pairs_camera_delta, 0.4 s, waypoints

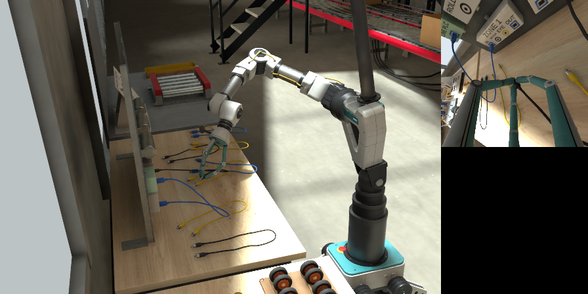R -66 110 1843, -38 88 -28, 40 43 81, 8, tips 0 -8 198, 11 4 199, -11 4 199. Base. Camera 986, -7 -90 -43

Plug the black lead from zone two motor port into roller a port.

position x=-73 y=-46 z=-70 rotation rx=+0.6 ry=+25.6 rz=+13.2 grip=-8 thumb thumb_x=+0 thumb_y=+4 thumb_z=-1 index index_x=-17 index_y=-4 index_z=-6 middle middle_x=+16 middle_y=-5 middle_z=-6 | base forward=+0 left=+0 turn_left=+0.0
